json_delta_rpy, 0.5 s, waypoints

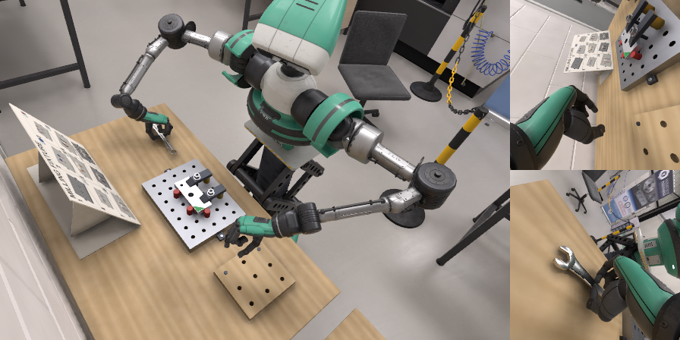R 327 -315 4, -1 37 -93, -99 10 6, 4, tips 18 33 106, 18 59 108, 7 45 62, -10 43 56, -22 42 50. L 451 277 151, 57 3 -82, -36 91 -22, 16, tips 15 -25 124, 15 -68 126, 6 -44 74, -10 -40 66, -22 -39 60. Base. Camera 782 564 970, -51 -43 -75, -75 64 14

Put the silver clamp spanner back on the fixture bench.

{"right": {"position": {"x": 0.1, "y": 0.7, "z": -4.9}, "rotation": {"roll": -0.1, "pitch": 0.0, "yaw": -0.1}, "grip": 0.00, "thumb": {"thumb_x": 0.3, "thumb_y": 5.2, "thumb_z": -3.0}, "index": {"index_x": 1.3, "index_y": -7.2, "index_z": -3.5}, "middle": {"middle_x": 0.0, "middle_y": 0.0, "middle_z": -0.1}, "ring": {"ring_x": -0.1, "ring_y": 0.2, "ring_z": -0.1}, "little": {"little_x": 0.4, "little_y": 0.0, "little_z": -0.1}}, "left": {"position": {"x": 0.1, "y": 0.4, "z": -0.8}, "grip": 0.17, "thumb": {"thumb_x": 0.2, "thumb_y": 0.3, "thumb_z": 0.4}, "index": {"index_x": -0.2, "index_y": -0.2, "index_z": 0.0}, "middle": {"middle_x": 0.1, "middle_y": 0.0, "middle_z": -0.7}, "ring": {"ring_x": -0.1, "ring_y": 0.4, "ring_z": -0.2}, "little": {"little_x": 0.5, "little_y": 0.5, "little_z": -0.7}}, "base": {"forward": -0.1, "left": 0.0, "turn_left": 0.0}}
